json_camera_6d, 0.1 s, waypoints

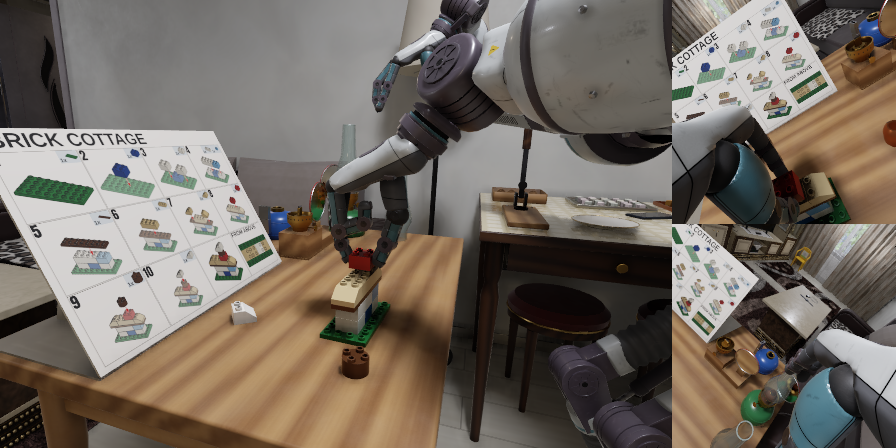R 176 -288 937, -1 97 23, -100 -3 8, 119, tips 21 -14 152, 30 130 154, 6 130 155. L 38 40 553, -2 97 25, 95 10 -30, 12, tips 21 -35 153, 23 -80 155, 9 -55 78. Camera 1024, 1 -97 -23
{"right": {"position": [0.176, -0.288, 0.937], "rotation": [-0.084, 0.226, -0.970, -0.996, -0.029, 0.080], "gripper": 0.119, "thumb": [0.021, -0.014, 0.152], "index": [0.030, 0.130, 0.154], "middle": [0.006, 0.130, 0.155]}, "left": {"position": [0.038, 0.040, 0.553], "rotation": [0.313, -0.229, 0.922, 0.949, 0.100, -0.298], "gripper": 0.012, "thumb": [0.021, -0.035, 0.153], "index": [0.023, -0.080, 0.155], "middle": [0.009, -0.055, 0.078]}}

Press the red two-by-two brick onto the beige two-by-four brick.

{"right": {"position": [0.177, -0.288, 0.938], "rotation": [-0.083, 0.224, -0.971, -0.996, -0.029, 0.079], "gripper": 0.119, "thumb": [0.021, -0.014, 0.152], "index": [0.030, 0.130, 0.154], "middle": [0.006, 0.130, 0.155]}, "left": {"position": [0.039, 0.038, 0.552], "rotation": [0.313, -0.229, 0.921, 0.949, 0.101, -0.298], "gripper": 0.000, "thumb": [0.024, -0.060, 0.144], "index": [0.027, -0.054, 0.145], "middle": [0.009, -0.055, 0.078]}}
